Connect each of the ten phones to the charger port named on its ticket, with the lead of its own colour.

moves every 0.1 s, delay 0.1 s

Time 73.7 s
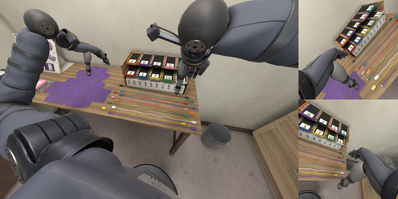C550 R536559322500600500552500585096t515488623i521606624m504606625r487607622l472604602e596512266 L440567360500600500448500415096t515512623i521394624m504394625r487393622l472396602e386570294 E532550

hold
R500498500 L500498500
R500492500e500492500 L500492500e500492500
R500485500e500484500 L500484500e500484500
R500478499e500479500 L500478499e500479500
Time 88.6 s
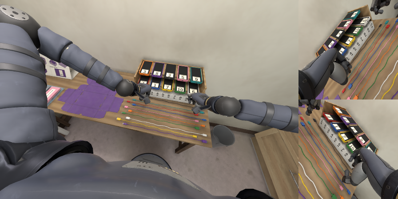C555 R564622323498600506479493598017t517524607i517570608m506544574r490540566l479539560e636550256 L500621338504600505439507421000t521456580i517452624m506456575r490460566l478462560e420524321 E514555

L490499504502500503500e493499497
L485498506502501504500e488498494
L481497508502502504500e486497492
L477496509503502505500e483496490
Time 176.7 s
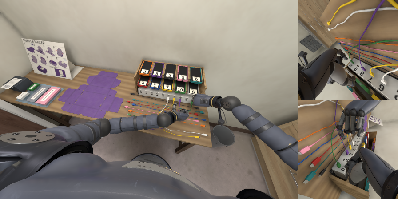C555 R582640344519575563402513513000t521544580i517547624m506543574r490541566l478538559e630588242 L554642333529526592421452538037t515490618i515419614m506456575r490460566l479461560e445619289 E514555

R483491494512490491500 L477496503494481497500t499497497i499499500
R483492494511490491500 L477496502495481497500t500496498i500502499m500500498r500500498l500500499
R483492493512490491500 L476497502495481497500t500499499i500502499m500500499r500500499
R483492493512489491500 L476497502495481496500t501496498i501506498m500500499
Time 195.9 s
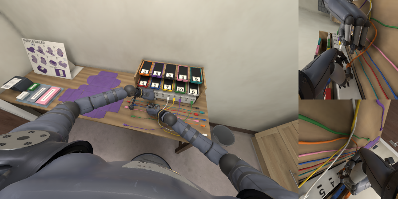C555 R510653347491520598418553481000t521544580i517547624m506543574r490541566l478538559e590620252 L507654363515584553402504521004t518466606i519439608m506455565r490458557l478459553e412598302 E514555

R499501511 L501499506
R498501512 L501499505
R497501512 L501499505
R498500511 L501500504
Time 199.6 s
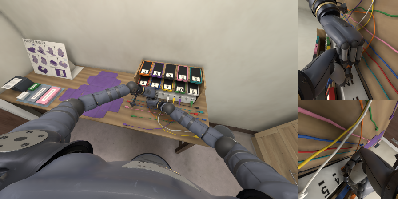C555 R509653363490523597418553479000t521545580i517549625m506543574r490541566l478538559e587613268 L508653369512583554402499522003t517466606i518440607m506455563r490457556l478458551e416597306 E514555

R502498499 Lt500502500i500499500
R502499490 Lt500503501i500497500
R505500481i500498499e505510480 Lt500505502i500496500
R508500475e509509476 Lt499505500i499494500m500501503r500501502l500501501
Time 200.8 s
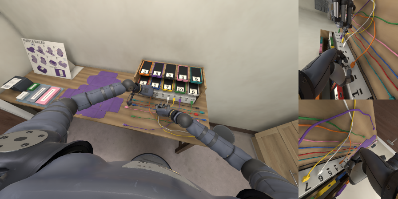C555 R524642341491520597418553481000t521544580i517547624m506543574r490541566l478538559e608612246 L503647365511584554402499521013t517473606i517433608m506457573r490460563l479462557e409593303 E514555

R543486495e535470488 L479494488500481499500r500500502
R538487495i500499500e530471489 L480497489501481499500r500500502l500499501
R529491496i500501501e522477491 L481498490501481499500
R519494498e514484494 L482498491501480499500
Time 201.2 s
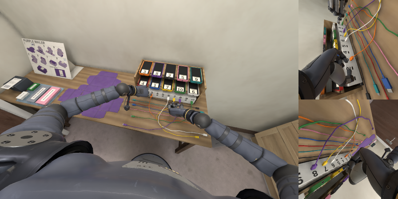C555 R545635338491520597418553481000t521544580i517546624m506543574r490541566l478538559e623599241 L492642360497583555400500495013t517473606i517433608m506456574r490460566l478462559e401595295 E514555

R510497499e507492497 L482499492501480499500l501500500
Re502497499 L482500493501480499500
L482500494501480500500
L483500494501480500500
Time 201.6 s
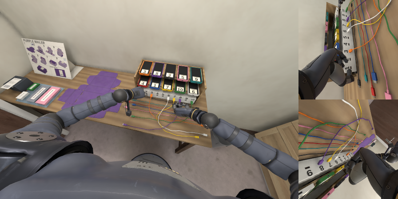C555 R550633337491520597418553481000t521544580i518547624m506543574r490541566l478538559e627594240 L484642356483583553406502466013t517473606i517433608m506456574r490460566l479461560e399600286 E514555

L483500495501480500500
L483500495501481500500
L483501495502481500500
L483503495502480500500
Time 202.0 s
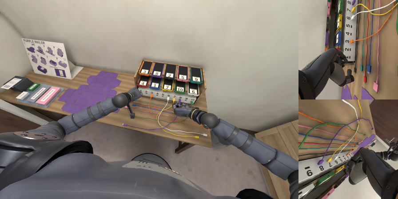C555 R550634337491520597418553481000t521544580i518547624m506543574r490541566l478538559e627595240 L477642354470582548418503444013t517473606i517433608m506456574r490460566l479461560e401606279 E514555

L482506495501480500500
L483509494501481500500
L483514494501481501500
L483518494501481501500e511512489
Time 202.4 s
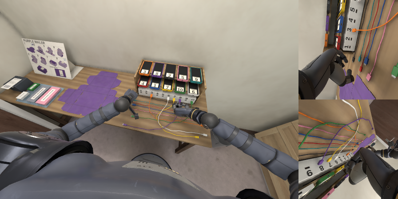C555 R550634337491520597418553481000t521544580i518547624m506543574r490541566l478538559e627595240 L468644351457582538440505420013t517473606i517433608m506456574r490460566l479461560e405611273 E514555

L484523494501482501500
L486525494501484501500
R500500500 L489521495501487500500
L492514497501491500500
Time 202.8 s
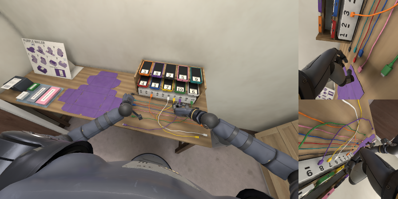C555 R550634337491520597418553481000t521544580i518547624m506543574r490541566l478538559e627595240 L461653348448581527462506408013t517473606i517433608m506456574r490460566l479461560e410616268 E514555

L496508498
hold
hold
hold
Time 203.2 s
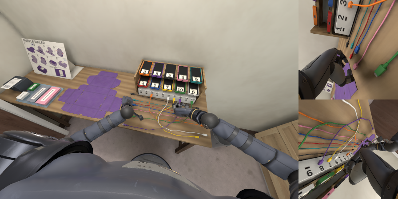C555 R550634338491520597418553481000t521544580i518547624m506543574r490541566l478538559e627595240 L459657347446581523470507405013t517473606i517433608m506456574r490460566l479461560e411618266 E514555

L500507500500498500500
L499514500500496500500
L500516500500496500500
L500514500
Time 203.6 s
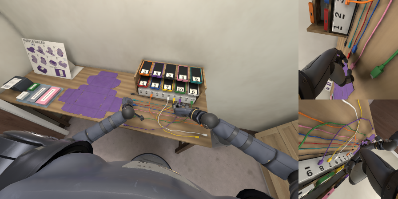C555 R550634337491520597418553481000t521544580i518547624m506543574r490541566l478538559e627595240 L458661347445581521473507404013t517473606i517433608m506456574r490460566l479461560e413619266 E514555

L500512500
L500509500
L500506500
hold
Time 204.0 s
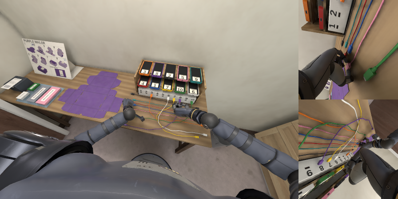C555 R550634338491520598418553481000t521544580i518547624m506543574r490541566l478538559e627595240 L458665347445581521474507404012t515472605i517433608m506456574r490460566l479461560e414620265 E514555

hold
L499506501t503501502
L499507500t504502502
hold
Li500501500
Lt505502503
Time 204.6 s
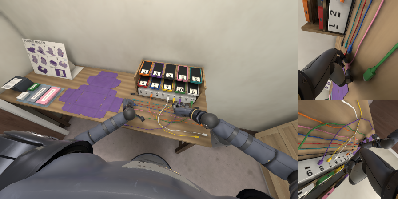C555 R550634338491520598418553481000t521544580i518547624m506543574r490541566l478538559e626595240 L459665347445581521474507404012t515472605i517433607m506456574r490460566l479461560e415620265 E514555

Lt506502503
Lt504498502i500504500
Lt503496501i500505500
hold
Li501505500
hold
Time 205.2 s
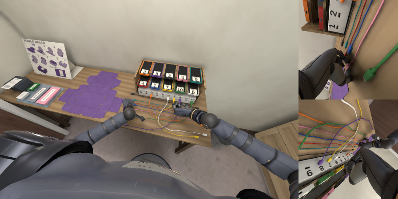C555 R550634338491520598418553481000t521544580i518547624m506543574r490541566l478538559e627595240 L459665348445581521474507404009t515471606i518436607m506456574r490460566l479461560e415620265 E514555

Lt503497501i501505501
Lt502502501
Li500505501
Li500505500
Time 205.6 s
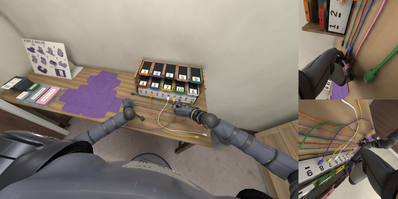C555 R550634338491520598418553481000t521544580i518547624m506543574r490541566l478538559e626595240 L459665348445581521474508404007t515470606i518439608m506456574r490460566l479461560e415620265 E514555

Li500505500
hold
Li500505500
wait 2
Lt502499500i500501500
Lt503496499i501504498m500500498r500500498l500500498
Lt502493498i501507497m500500497r500500497
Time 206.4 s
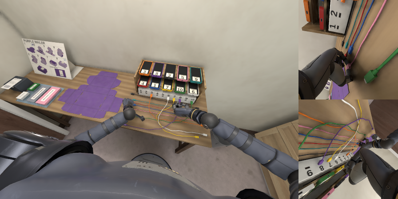C555 R550634338491520598418553481000t521544580i518547624m506543574r490541566l478538559e626595240 L459665348445581522474508404007t515471606i518442608m506456574r490460566l479461560e415620265 E514555

L499508498499500501500m500500497r500500497l501500497
Lt502495498i501509497m500500497r500500497
Lm500500497r500500497l501499497
Lm500500497r500500497
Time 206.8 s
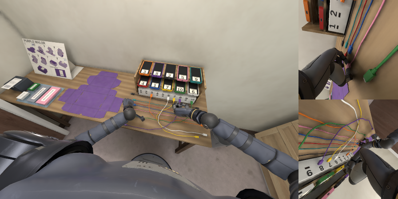C555 R550634338491520598418553481000t521544580i518547624m506543574r490541566l478538559e626595240 L459665348445580521474508404004t515468606i518441607m506456570r490460563l479461557e415620265 E514555

hold
Lm500500497r500499497l500500498
hold
L498507499m500500497r500499497l500500498
L498504499
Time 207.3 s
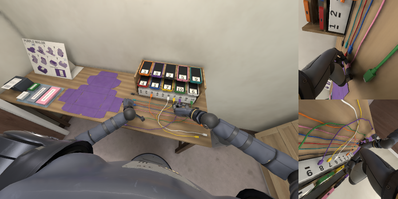C555 R550634338491520598418553481000t521544580i518547624m506543574r490541566l478538559e627595240 L459665348445580522474508404004t515467606i518440608m506456566r490459558l479460553e415620265 E514555

L498500499
L499496499i502509496m500499499r499499499l500499499
L499492499
L499489500t500498498i501507496m500499499r500499499
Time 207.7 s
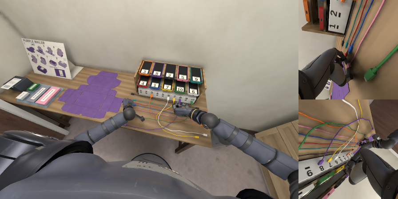C555 R550634337491520597418553481000t521544580i518547624m506543574r490541566l478538559e627595240 L459664347444581521474507404004t517468606i518441608m506456564r490459557l479460552e415620265 E514555

L500490500t500500499i501505498r500499500l500499500
L500494500m500500501
L500498500r500500501l500500501e498498503
Lm500500502
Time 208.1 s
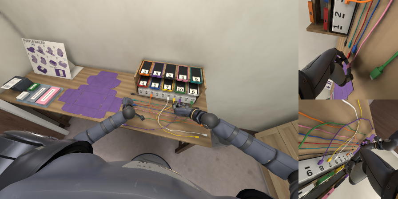C555 R550634338491520598418553481000t521544580i518547624m506543574r490541566l478538559e627595240 L458660347444580521474507404005t517468606i519441608m506455563r490458556l478458551e414620265 E514555

hold
hold
L501493495500502500500
L503485489500506500500
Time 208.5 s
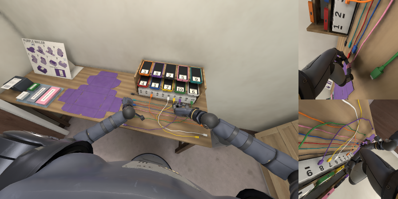C555 R550634337491520597418553481000t521544580i518547624m506543574r490541566l478538559e627595240 L458660347444580521474507404005t517469606i519442608m506455565r490458557l478459552e414619266 E514555

L506479479500511500500
L509478471499514499500
L512485465499517499500t499499498i500505497r500500501
L515493463499518499500t499498498m500500499r500499500
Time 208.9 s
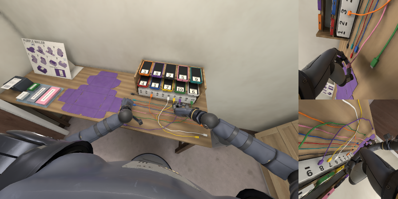C555 R550634337491520597418553481000t521544580i518547624m506543574r490541566l478538559e627595240 L461652339448581528461507408005t517469606i519442608m506455565r490458557l478459552e407616263 E514555

L516498462499518499500t500497498i501506496r500499499
L516498462498518499500t500496498i501507496m500500498l501500499e479485491
L515498463498519499500t500499499i501505498
L516498464498519499500t499499499m500501500
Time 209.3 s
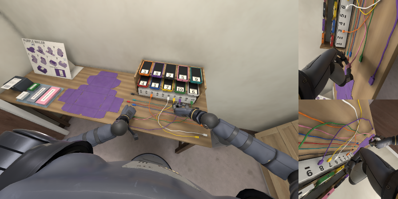C555 R550634338491520597418553481000t521544580i518547624m506543574r490541566l478538559e627595240 L468650324458582539438506422005t517468606i518441608m506455564r490457557l478459552e398610257 E514555

L517499469499519499500i501506497
L519499476499518500500t499499499i501505497m500500501l500500501
L520499484499518500500r500500501
L521499490499519500500
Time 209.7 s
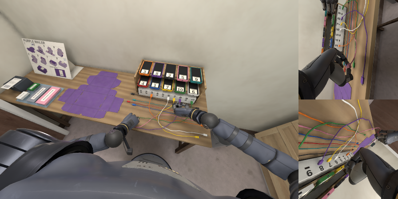C555 R550634338491520598418553481000t521544580i518547624m506543574r490541566l478538559e627595240 L476650311471583548419505442005t516469606i518442608m506456564r490457557l479459551e392605255 E514555

L522499495499519499500m500500501
L523500499499519499500
L524500504499519500500
L525500507500519500500
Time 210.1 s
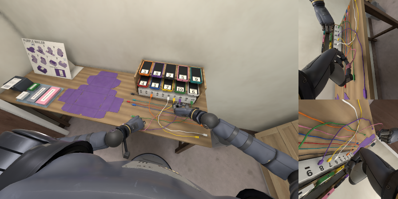C555 R550634338491520597418553481000t521544580i518547624m506543574r490541566l478538559e627595240 L486649308485583553406505466005t516469606i519442608m506456565r490457558l478459552e392604261 E514555

L527500511500519499500t500498498m500500499
L528500514500518499500t500497498i501506497r499500499l500500499
L530501520499517500500t500496498i501507496m500500498
L532501525499516500500t500495498i501508496
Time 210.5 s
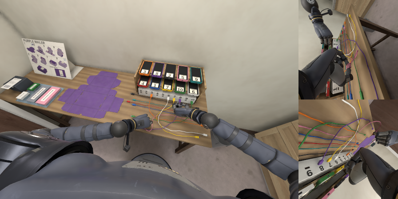C555 R550634337491520597418553481000t521544580i518547624m506543574r490541566l478538559e627595240 L496649312499583555401505490005t516469606i519442608m506456564r490457558l478459552e395603273 E514555

L531501531500513499500t500495497i502509495r500499499
L528502535500509499500
L526502536500506500500m500499500
L525502536500504500500
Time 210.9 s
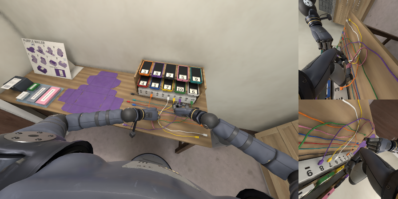C555 R550634337491520597418553481000t521544580i518547624m506543574r490541566l478538559e627595240 L511650325511583554401505512004t516468606i519441609m506456563r490457556l478459551e404603289 E514555

L525502536499504500500
R499501500 L525502536499504499500
R494505499 L522502535500503499500
R488511497 L517504532500503500500
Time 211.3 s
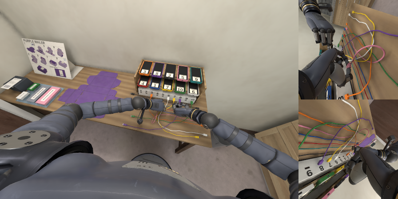C555 R550634338491520598418553481000t521544580i518547624m506543574r490541566l478538559e627595240 L521651339513584553402505517004t516467606i520441609m506455563r490457556l478459551e416600302 E514555

R480519495 L511505527
R474525494 L507505523t499499498i500507496l500499500
R473526498500500501500 L505505519t500501499i500505497
R475524505 L503505516m500501501r500501501l501500501
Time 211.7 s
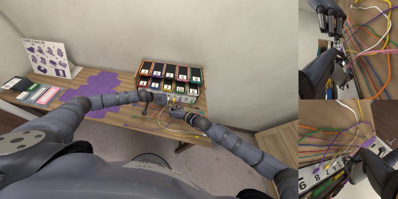C555 R542641336491520597418553481000t521544580i518547624m506543574r490541566l478538559e620603239 L528653353515584552402505520005t516468606i519441609m506455563r490457556l478458551e424597309 E514555

R479520511 L502503509
R484516513 Lt500499499m500501502l501501501
R488512512 L500500500
R490510510
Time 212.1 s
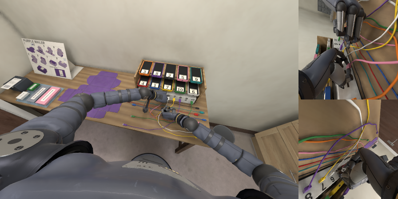C555 R533650339491520598417553481000t521544580i518547624m506543574r490541566l478538559e611610242 L528654358515584552402505520005t516469606i519442608m506456564r490458557l478459552e426595311 E514555

R495505506
R499502502
R500500500
hold
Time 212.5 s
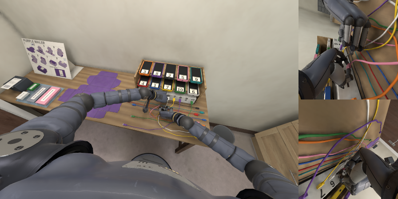C555 R531653342491520598417553481000t521544580i518547624m506543574r490541566l478538559e608612245 L529654358515584552402505520005t516469606i519442608m506456565r490458557l478459552e426596311 E514555

hold
R500499503 L500500502500500501500
R499499506 L501500504500500502500
R499500509 L502500506
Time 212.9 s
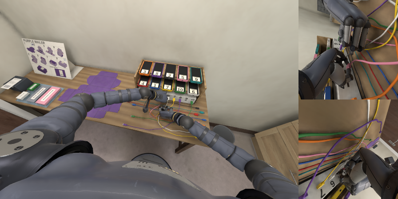C555 R531652343491520598417553481000t521544580i518547624m506543574r490541566l478538559e608612246 L529654358515584552402504520005t516469606i519442608m506456565r490458557l478459552e427595312 E514555

R498501511 L502500506
R498501512 L501500506
R498501512 L501499505
R498500511e496499510 L501500504e502495505
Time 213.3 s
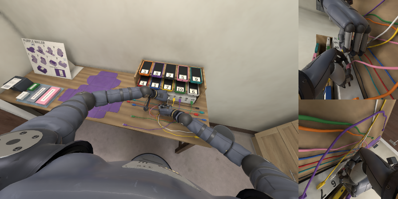C555 R530653347491520598417553481000t521544580i518547624m506543574r490541566l478538559e607611250 L529655360514584552402504520005t516469606i519442608m506456565r490458557l478459552e428594313 E514555

R498500510e496499509 L501500503e502495504
R499500509e497498508 L500500502e501498502
R499500507e498498507
R499499506e498498506 L500500501
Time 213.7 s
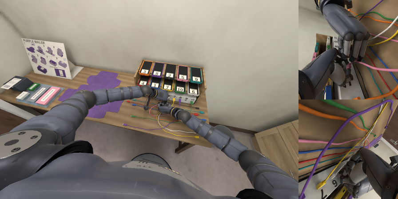C555 R529653352491520597417553481000t521544580i518547624m506543574r490541566l478538559e605610254 L529654362514584552402504520005t516469606i519442608m506456565r490458557l478459552e429593314 E514555

R500500506e498498505
R500500505e499498505 L501500501
R501500505e500498505 L501500501
R502499505e501497505
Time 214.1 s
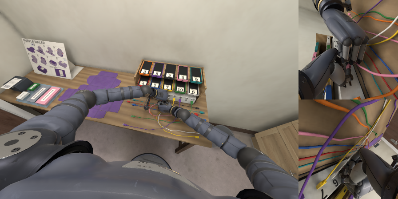C555 R529653354491520597417553481000t521544580i518547624m506543574r490541566l478538559e604610256 L530655362514584552402504520005t516469606i519442608m506456565r490458557l478459552e429593314 E514555

R503499506e501497505 L500500501
R504498507i499502501e501496505 L500500501
R504498508e501496506 L500500501
Re501496506 Lt500498499
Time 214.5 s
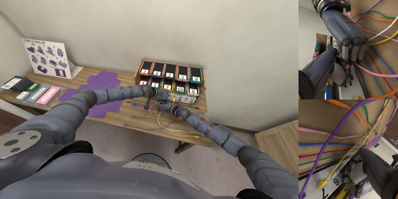C555 R529653355490521597417552480000t521544580i517548625m506543574r490541566l478538559e605609258 L530654363514584552402503520005t516469606i519442608m506456565r490458557l478459552e430593315 E514555

R503498509 Lt500497498i501505497m500499499
Lt500496498i501506497r500499499l500499499
Lt500495497i501507496m500499498
Ri500499500 Lt500495497i501508496
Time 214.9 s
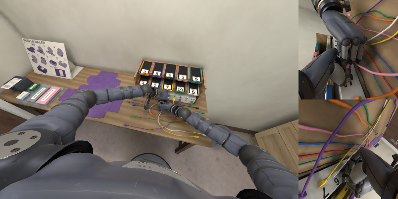C555 R530653356490521597417552480000t521544580i517549625m506543574r490541566l478538559e606608259 L530654363514584552402504520005t516468607i519442608m506455564r490457557l478458552e430593315 E514555

Li501509495r500500499
hold
R502497508i500499500
R502497510 Lt500496497i501508496
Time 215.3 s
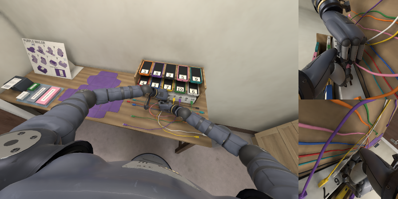C555 R530653356490521597417552480000t521544580i517548625m506543574r490541566l478538559e606608259 L530654363514584552402504520005t516468607i518441609m506455563r490457556l478458551e430593315 E514555

R503496512 Lt500497497i501507496
R503495514 Lt500496497i502508495
R504495516 Lt500496496i502509494
R504495518 Lt500495496
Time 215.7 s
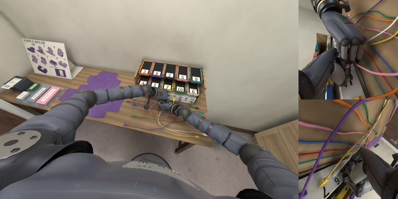C555 R530653356490522597417552480000t521544580i517549625m506543574r490541566l478538559e606607260 L530654364514584553402504520005t516468607i518441609m506455563r490457556l478458551e430593315 E514555

R505494520i500498499
R504494520
R504493521
hold
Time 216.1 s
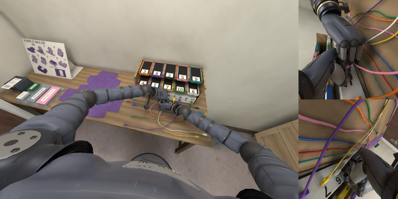C555 R531653357490523597417552479000t521544580i517551625m506543574r490541566l478538559e606605262 L529654364514584553402503520005t515468607i518441609m506455563r490457556l478458551e430593316 E514555

hold
R503492520i501495499 Lt501495497
R503493514i501494498 Lt501498498i501504497
R502495506t500499500 Lt500501500i500499500
R501498498e498509488 Lt500502500i500498500
